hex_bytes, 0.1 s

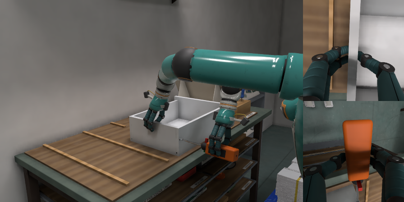R 230 404 901, -21 94 -25, -61 -33 -72, 35, tips 0 -21 142, 12 31 148, -12 31 148. L -5 376 1099, -27 94 23, 66 0 75, 8, tips 0 12 144, 12 -14 146, -12 -13 146. Base. Camera 480, -1 24 97, 100 3 0

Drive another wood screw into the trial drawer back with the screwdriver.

7F78007FF800800800D698008008008008008008008008007F57FC803800800800FFF800800800800800800800800800800800800
